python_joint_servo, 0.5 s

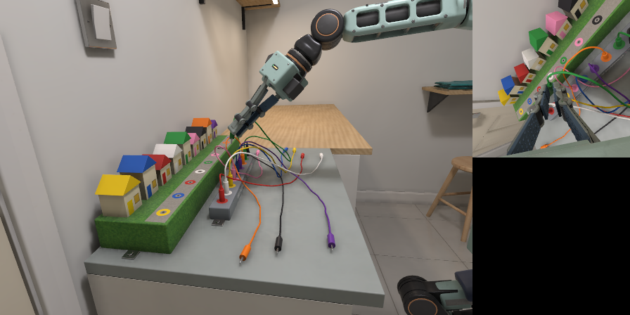R joints -5 14 -9 81 16 42 24, 694 21 166, 69 12 -71, -36 -79 -49, 10. Torso joints 44. Base. Camera 559 659 303, 21 -93 -31, -98 -21 -5
arm.servo_j([-0.092, 0.242, -0.152, 1.415, 0.284, 0.736, 0.421])
arm.gripper.move(0.010)
torso.move(0.044)
base.move(0.000, 0.000, 0.000)

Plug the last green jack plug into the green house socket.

arm.servo_j([0.056, 0.437, -0.051, 1.223, 0.326, 0.653, -0.179])
arm.gripper.move(0.000)
